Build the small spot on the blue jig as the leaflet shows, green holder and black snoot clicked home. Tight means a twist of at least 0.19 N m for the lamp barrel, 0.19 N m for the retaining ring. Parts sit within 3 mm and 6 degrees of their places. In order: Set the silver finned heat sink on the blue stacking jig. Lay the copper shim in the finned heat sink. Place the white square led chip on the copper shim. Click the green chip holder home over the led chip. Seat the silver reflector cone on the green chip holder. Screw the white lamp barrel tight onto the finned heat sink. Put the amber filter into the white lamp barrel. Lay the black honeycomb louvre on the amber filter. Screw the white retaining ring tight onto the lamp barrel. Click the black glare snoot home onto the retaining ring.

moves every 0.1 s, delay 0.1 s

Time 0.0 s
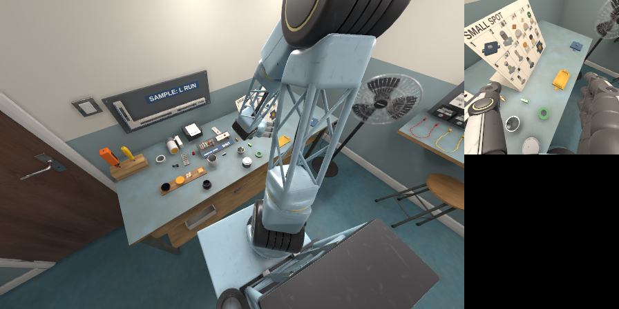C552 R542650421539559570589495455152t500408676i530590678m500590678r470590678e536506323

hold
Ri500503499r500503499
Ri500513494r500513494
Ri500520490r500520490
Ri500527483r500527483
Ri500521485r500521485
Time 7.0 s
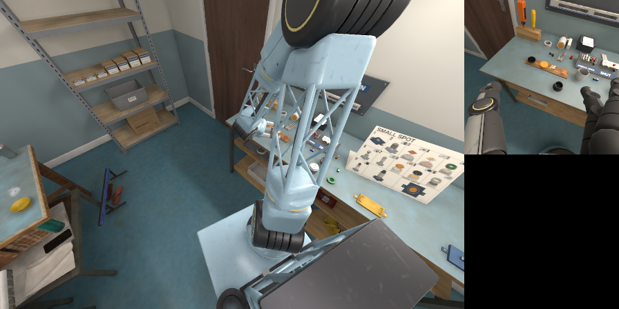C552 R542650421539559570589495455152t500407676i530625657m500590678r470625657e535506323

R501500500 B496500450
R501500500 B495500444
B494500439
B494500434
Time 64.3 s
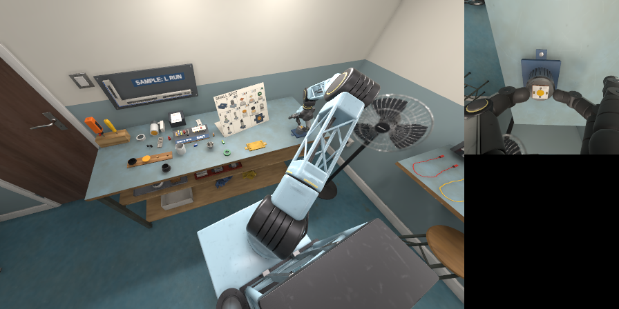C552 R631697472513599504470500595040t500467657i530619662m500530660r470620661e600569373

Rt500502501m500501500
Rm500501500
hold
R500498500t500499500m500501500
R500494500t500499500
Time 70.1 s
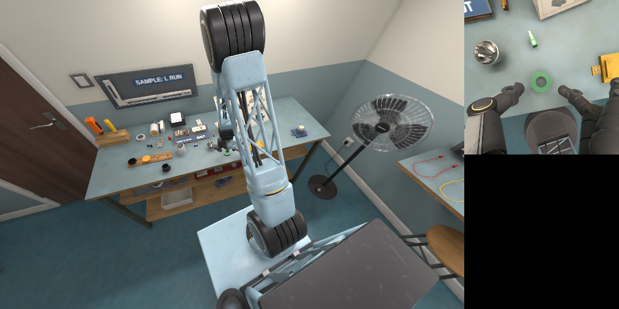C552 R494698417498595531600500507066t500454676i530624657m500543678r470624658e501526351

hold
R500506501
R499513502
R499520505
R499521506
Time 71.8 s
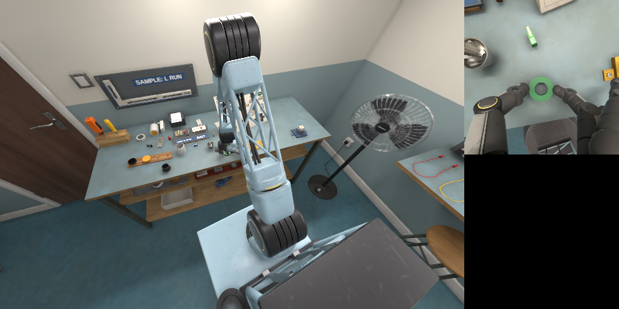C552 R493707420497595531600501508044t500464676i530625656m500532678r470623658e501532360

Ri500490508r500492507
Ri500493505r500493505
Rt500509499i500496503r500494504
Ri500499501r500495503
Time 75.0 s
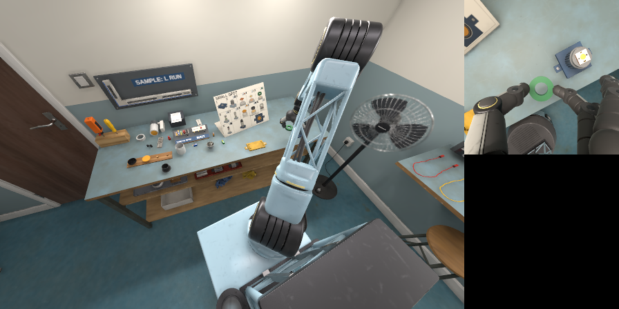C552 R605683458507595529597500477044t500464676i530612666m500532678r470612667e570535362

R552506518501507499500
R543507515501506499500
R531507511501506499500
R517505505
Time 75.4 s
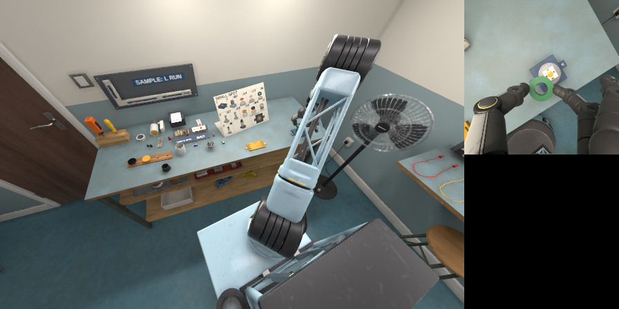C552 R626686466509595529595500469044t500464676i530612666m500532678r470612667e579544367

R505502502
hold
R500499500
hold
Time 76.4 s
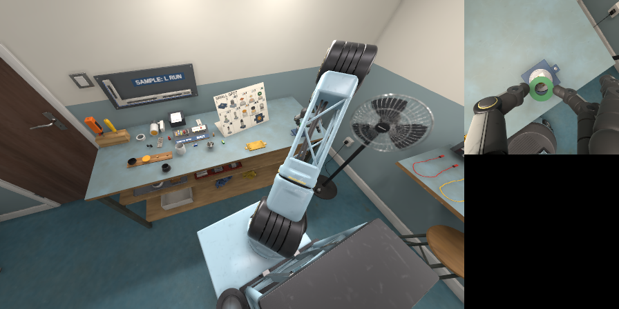C552 R631687468511595529594500466043t500465676i530612667m500532678r470612667e580548370

R501505504i500492505m500491498r500492505
R500502501i500492504r500492504
R500502500t500506499i500492504r500492504
R500503500i500493503r500493503
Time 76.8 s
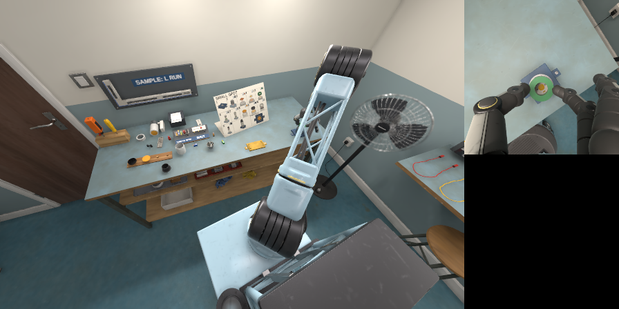C552 R632690471511595529594500466042t500465676i530602672m500531678r470602673e581550372

hold
R500502499
hold
R500502500
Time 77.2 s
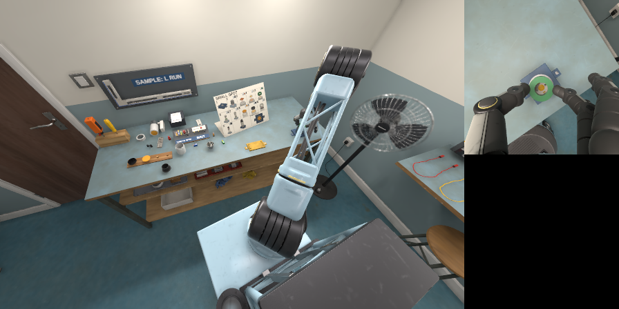C552 R632690471511595529594500466042t500465676i530596675m500531678r470596675e581551372

R500502500
hold
Ri500499501r500499501
R500502500
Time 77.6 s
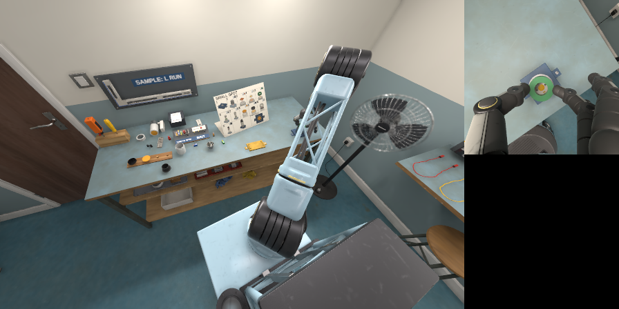C552 R632691471511595530594500466042t500465676i530596675m500531678r470596675e581551372

hold
hold
R500504500t500514497i500505498m500479494r500505497
R500506500t500526492i500507497m500463485r500507496
R500508500t500534486i500503498m500452476r500504498
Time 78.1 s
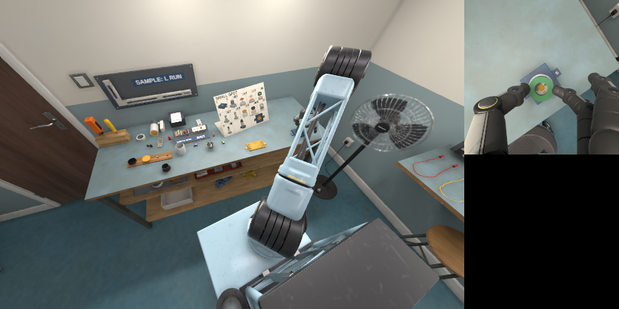C552 R632691471511595530594500466041t500466676i530598675m500530677r470597675e581551372

R500511500t500534486i500498500r500499501
R500513500t500534486i500496502m500452477r500496502
R500515500499500501500i500497502r500496502
R500518499
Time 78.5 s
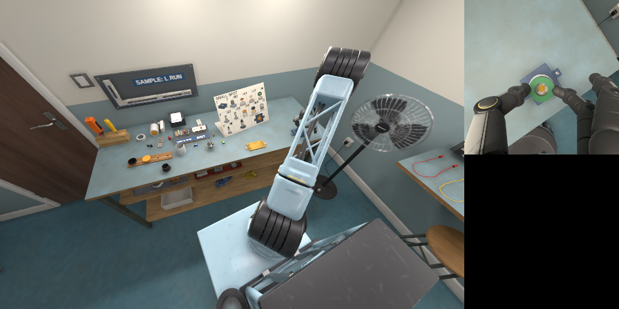C552 R632692471511595530594500466039t500467675i530597675m500530677r470597675e581552373

R501520499
R500520499
R499519498
hold
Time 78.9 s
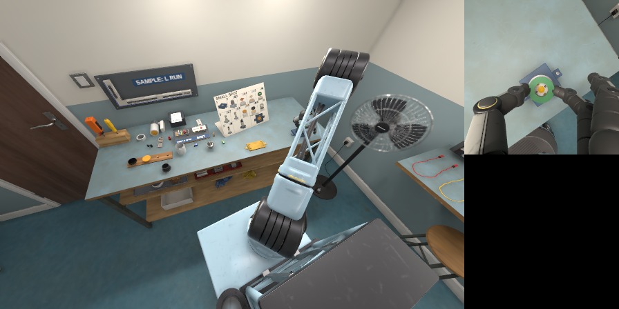C552 R632693472511595530594500465039t500467675i530596676m500530676r470596676e582553374

hold
hold
Ri500499500r500499501
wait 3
R499515499
R499512499
R499507499
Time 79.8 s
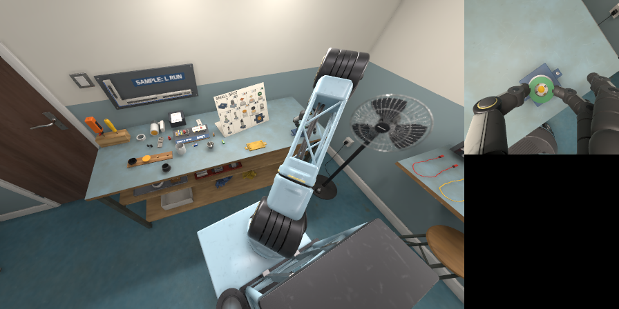C552 R632693471511595530594500465039t500467675i530595676m500530676r470595677e582553374

R499503498e504500499
R499499499e503499498
R500497499e502498498
R499495499e501498498
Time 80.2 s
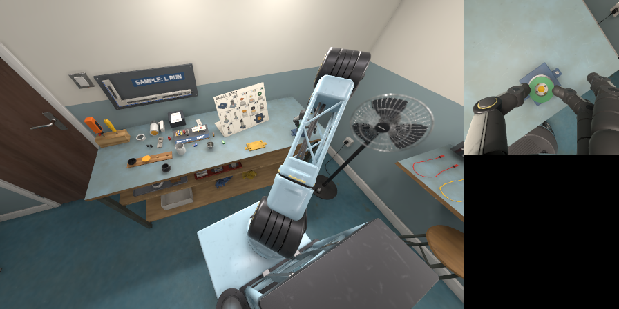C552 R632693471511595529594500465040t500467675i530595676m500530677r470595677e582552373

R499494500e501497497
R498496500e500498498
Re500499499
hold
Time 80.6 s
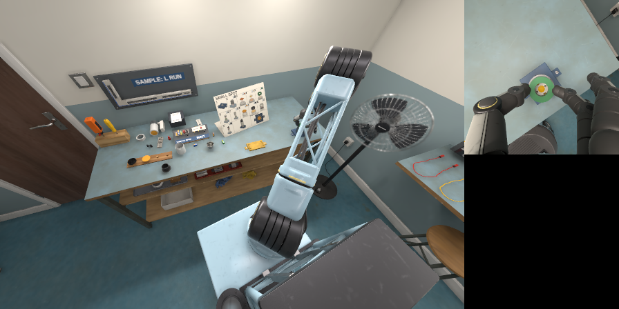C552 R631691470511595529594500465040t500467675i530595676m500530677r470595677e581551372

hold
hold
R500499500
hold
hold
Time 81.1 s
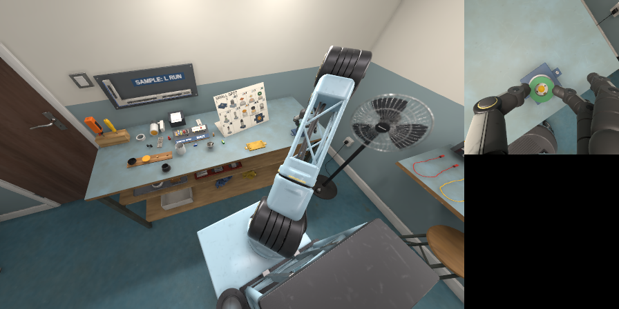C552 R631691471511595529594500465040t500467675i530595676m500530677r470595677e581551372

R500499499
hold
hold
R500500500
R500502500t500531488m500453477
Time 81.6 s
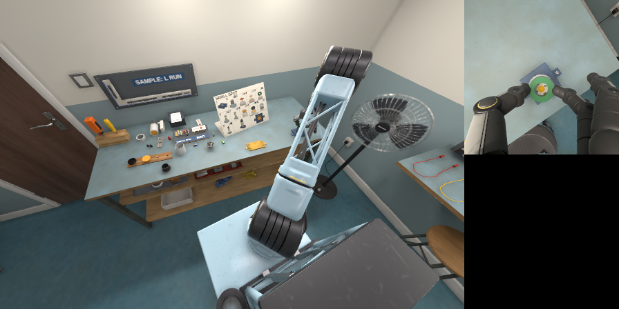C552 R632691470511595529594500465040t500467675i530595676m500530677r470595677e582551372

R500503500t500516496m500475492
R500503500t500499500m500499500
R499502499m500500501
R499501499m500500499
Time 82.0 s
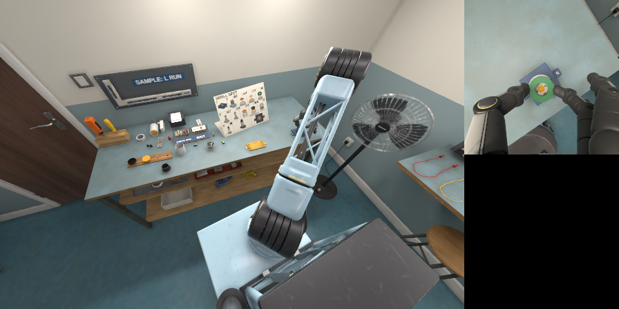C552 R632692471511595529594500466043t500465675i530595676m500532678r470595677e582552372

Rt500500499m500500499
R500502500t500499500m500500499
Rt500495500i500504498m500505500r500504498
Rt500491501i500515492m500509501r500516491
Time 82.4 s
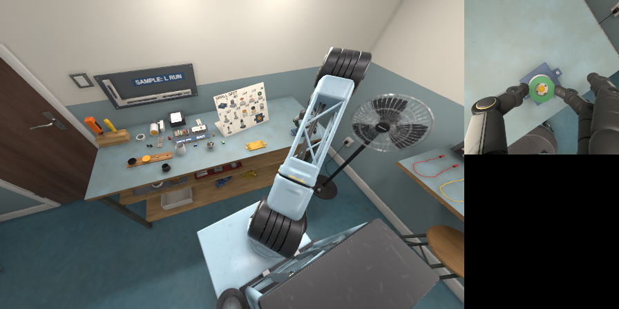C552 R632693471510595529594500466046t500464675i530595676m500533677r470595677e582552372

Rt500491501i500520488m500509501r500517490
Rt500496501i500519488m500503501r500516490
Rt500497500i500515489m500502500r500515489
Rt500499500i500510493r500512491
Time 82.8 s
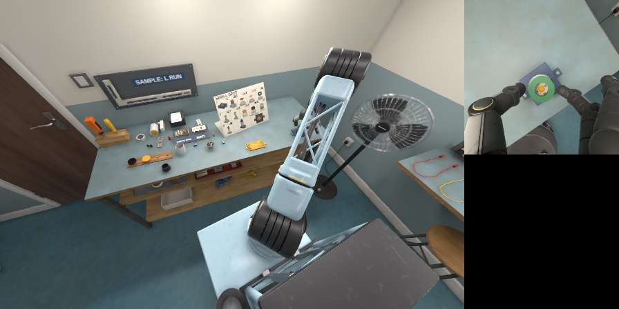C552 R632693470510595529594500466062t500456676i530616664m500541678r470614666e582552372

Ri500506495
Rr500504497
hold
Ri500501499
R499498499t500499500m500501500r500502498
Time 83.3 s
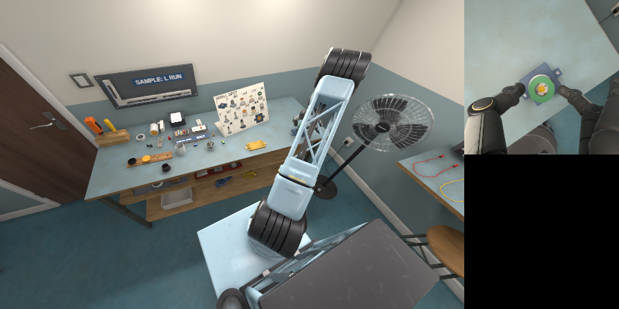C552 R632693470510595529594500466063t500456676i530624657m500542678r470623658e582552372

R499495499r500502498
R497489497
R492483495500499499500
R480479492499496499500r500503497
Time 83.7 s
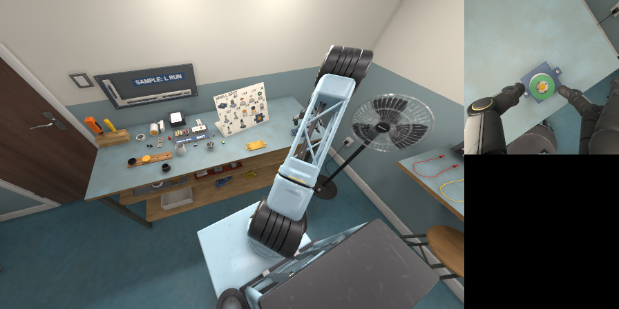C552 R631690469510595529594500466064t500455676i530624657m500543678r470623659e581551371

R464480488499494498500
R452485486499494498500
R446491486499494498500
R445495486500495499500e472478490
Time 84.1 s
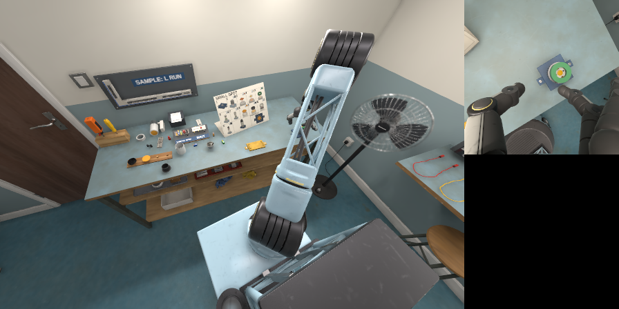C552 R615683465511595529596497473064t500455676i530624657m500543678r470623659e572540367

R444498485501495499500e473480490
R444499485502496499500e472482490
R443499486502496500500
R444500486503496500500
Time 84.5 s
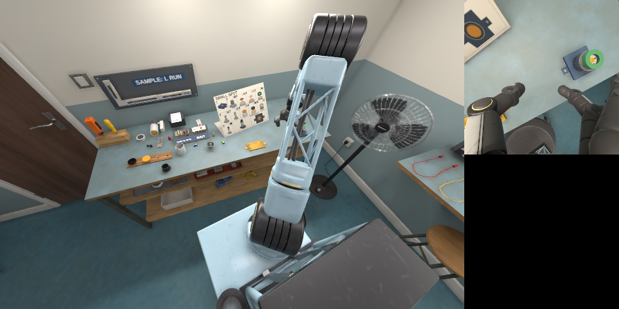C552 R591682458511594532598496480064t500455676i530624657m500543678r470622659e560532362

R445500485504497500500
R444501484504497500500
R444501485504497500500
R444502485504496500500
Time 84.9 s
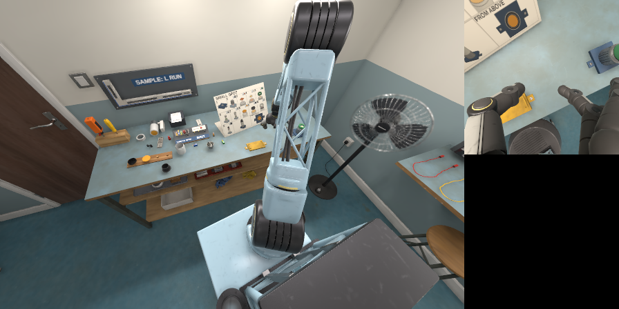C552 R568682452509592538599497484064t500455676i530624657m500543678r470622659e547526358

R444502485505496500500
R445502485505497500500
R446502485504497500500
R446502486504497500500
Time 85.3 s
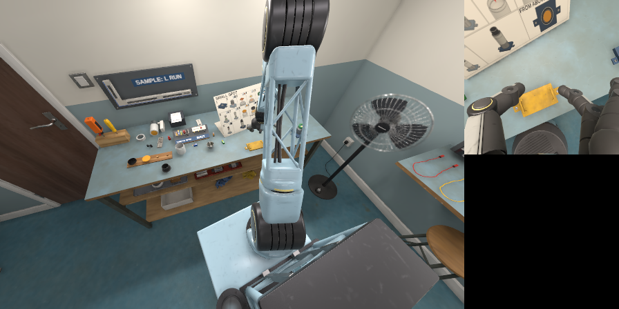C552 R544683446508589545599497489064t500455676i530624657m500543678r470622659e532523355

R447502486505497499500e463498492
R447503486505497499500e463499492
R447504485504497499500e464500491
R446504485505497500500e464502491
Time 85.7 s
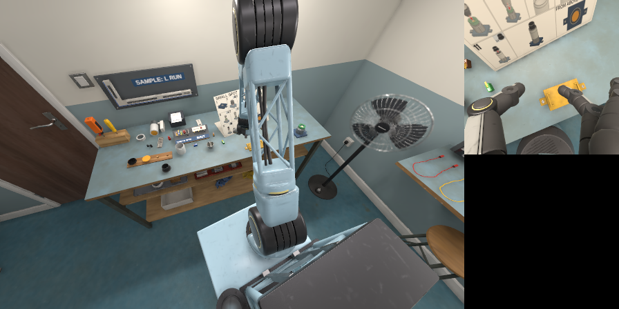C552 R522684440506586551600497493065t500455676i530624657m500543678r470622659e516522351

R446504485505497500500e462503490
R444505485505497500500e461505489
R444506485506498500500e460507489
R444506484507499500500
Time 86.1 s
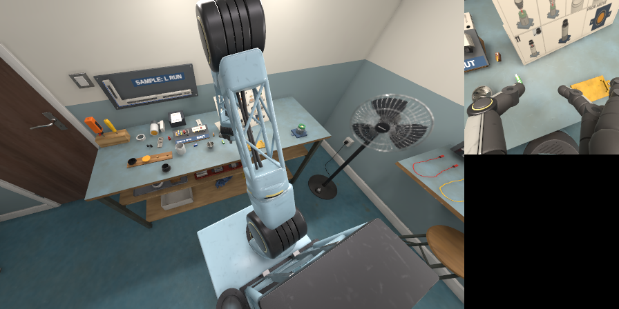C552 R499685434505582558600497497065t500455676i530624657m500543678r470622659e500523347

R445508484508499501500
R445510485509499501500
R448514486510499502500
R452516486511498502500
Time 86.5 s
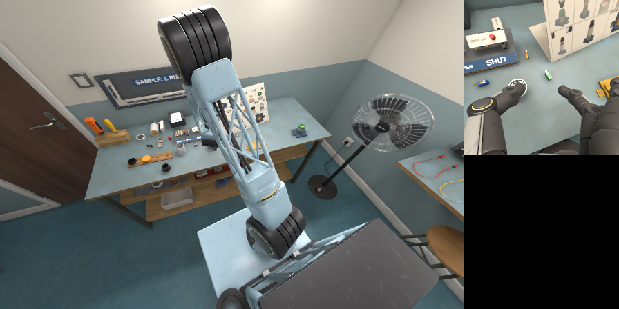C552 R475689428503574567600498498065t500455676i530624657m500543678r470622659e483527342

R467515490510499502500
R481511494508499501500
R492506497
R498502499
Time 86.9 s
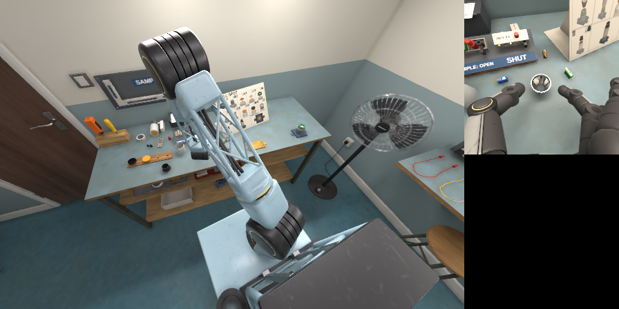C552 R463694424501565576600500499065t500455676i530624657m500543678r470622659e471536343

R501500500500500501500
hold
hold
hold
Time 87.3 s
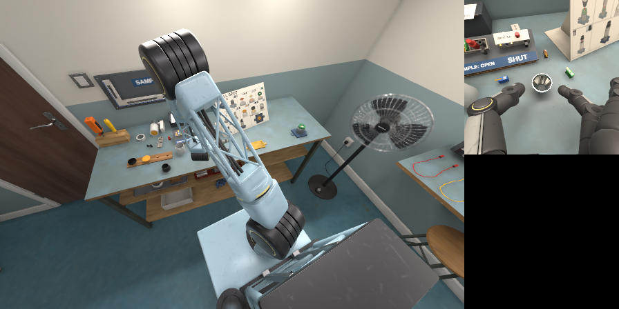C552 R463694424500565576600501499065t500455676i530624657m500543678r470622659e470537344

hold
R500503504
R501507507
R501513511500500499500
R501516513e491517513
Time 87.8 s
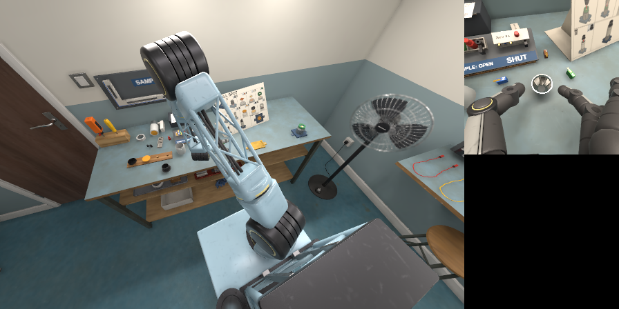C552 R463696426501565576600500499065t500455676i530624657m500543678r470622659e470538346

R501517513501500500500e492517514
R501514510e495515512
R500509507
R500504503
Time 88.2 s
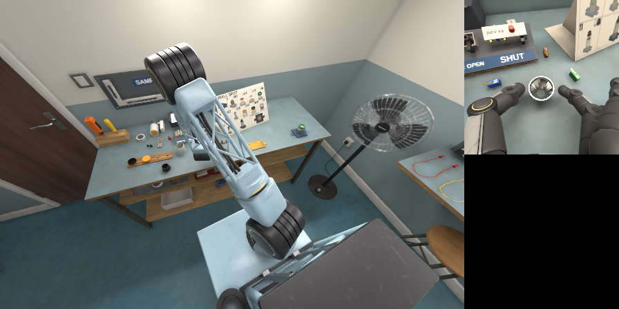C552 R463703431501564577600500499065t500455676i530624657m500543678r470622659e467545351

R500502501
hold
R500500500t500502500m500498500r500502498
Rt500505500m500495500
Rt500508500m500491500
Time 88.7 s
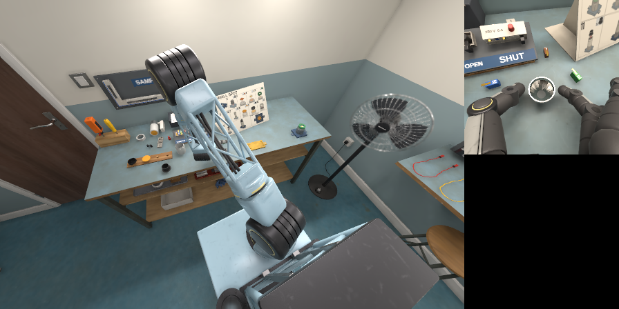C552 R463704431501564577600500499064t500455676i530624657m500543678r470622659e466546352

Rt500511500m500489500
Rt500512500m500489500
Rt500503500i500499501m500496499
Rt500503499i500494505m500491497r500499500
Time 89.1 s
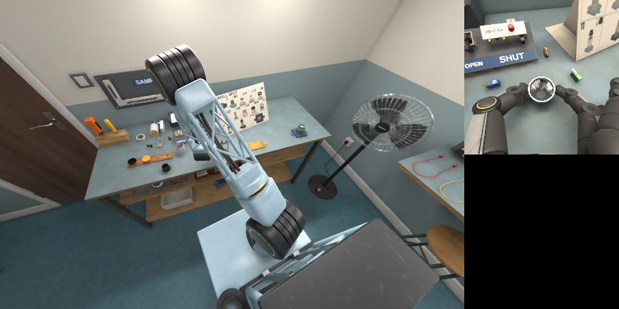C552 R463703431501564577600500499047t500464676i530624657m500534679r470621660e466546352

Rt500505498i500493506m500487496r500495504
Rt500507498i500492506r500493506
Rt500509498i500492506m500488498r500494504
Ri500492506r500496503
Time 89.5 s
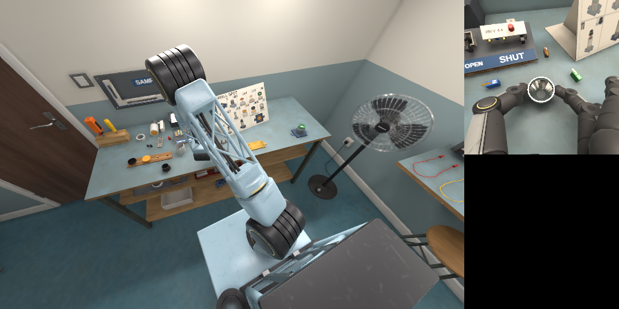C552 R463703431501564577600500499046t500463676i530618663m500533677r470614666e466546352

Ri500492505r500496503
Ri500492505m500488497r500494504
Rt500508498i500492505m500489497r500497502
R500497500t500506499i500492505m500491498
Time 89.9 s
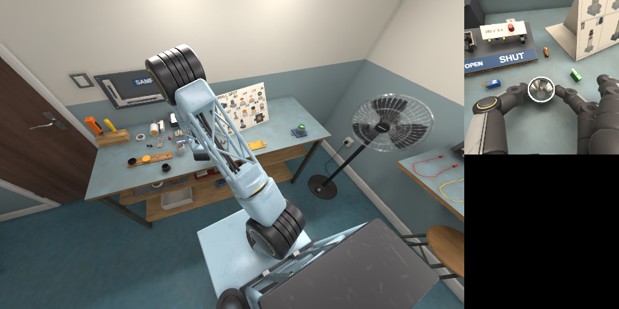C552 R463703431501564577600500499046t500463676i530608669m500533678r470608670e466546352

R501492500t500505499i500492504m500493499
R506484501i500496502m500494499r500502498
R514477503499502500500t500504499i500501499m500494499r500503497
R527472507499504500500i500505497m500495499r500503498
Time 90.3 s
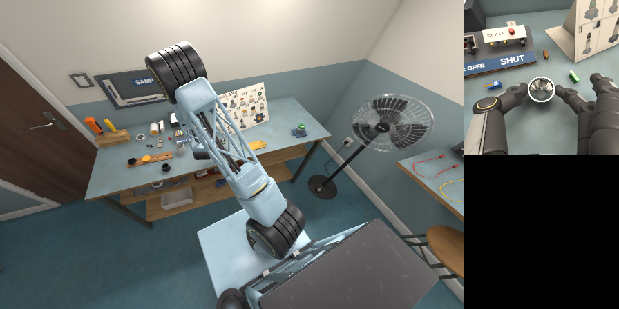C552 R464700431501564577600500499046t500463676i530599674m500533678r470607671e468543351

R540472510499505500500i500507496r500499500
R550478512500504500500i500507496r500498501
R554483514500504500500i500506497m500495499r500500499e530486506
R554488514500504500500t500503500i500505497
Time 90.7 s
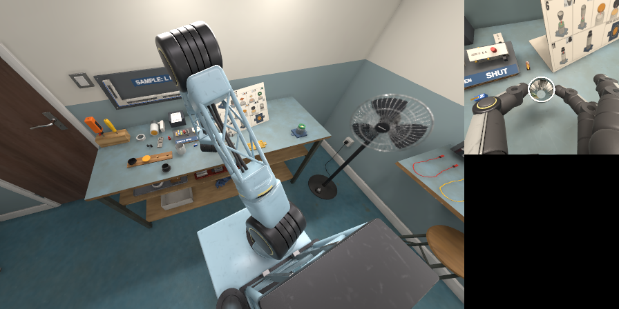C552 R480689435505565576600500493047t500463676i530605671m500534678r470607670e480534349

R554490513500503500500r500503498
R556491513500503500500i500502498r500503499
R557492514500503500500i500502499m500496499r500502499
R555493514500503499500i500502499r500501499
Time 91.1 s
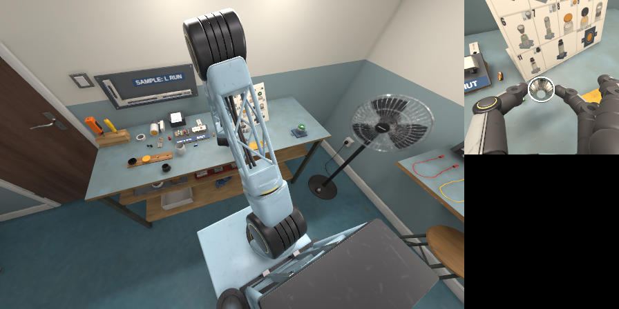C552 R503685441509565576599500488047t500463676i530610668m500534678r470611667e494530353

R555494513
R556494513499502500500t500503499e534497508
R557494513500503500500
R556495514500503500500
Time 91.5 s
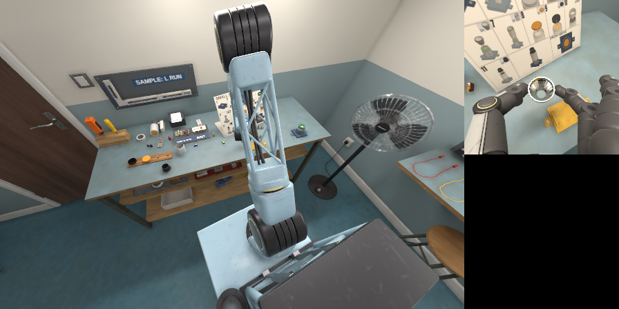C552 R526682447511565575599500485047t500463676i530612667m500534678r470612667e509528357

R555496514500502500500
R556495514500502500500
R556496513500502500500
R555496513500502500500e534503506
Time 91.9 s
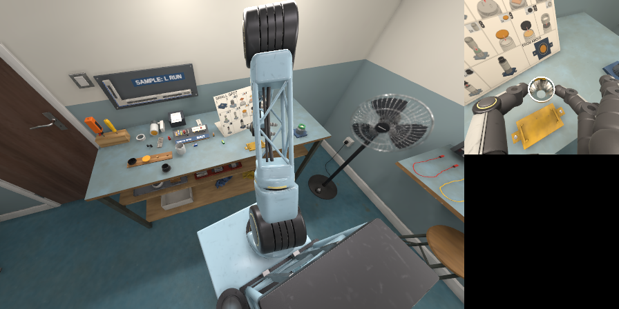C552 R550680453514565574598500482047t500463676i530612667m500534678r470612667e524528361

R556497513500502500500e533504506
R556497514500502500500e534505505
R556497513500503500500
R556497513500503500500
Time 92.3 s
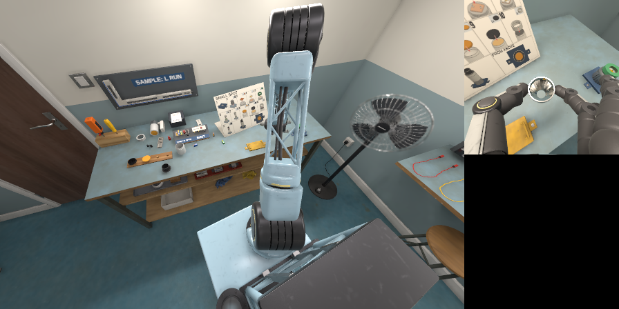C552 R573679459516565574598500479047t500463676i530612667m500534678r470612667e539529363

R555497513501502499500
R556499513501503500500
R556500513500503500500
R556499513500503500500e533512503
